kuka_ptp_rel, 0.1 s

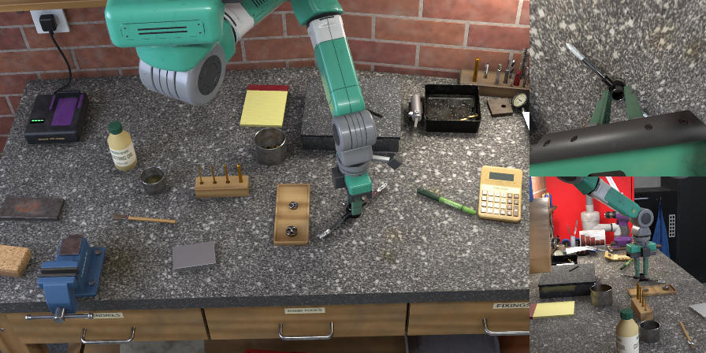R joints -61 93 132 128 -63 -56 -88, 304 41 31, 0 0 -100, 22 -97 0, 24. Torso joints 456. Base. Camera 248 -1108 1372, -8 68 -73, 100 3 -8

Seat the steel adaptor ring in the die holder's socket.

PTP_REL {A1 -0.18, A2 0.94, A3 -0.97, A4 0.44, A5 -1.37, A6 -0.20, A7 0.53}
GRIP(6.9)
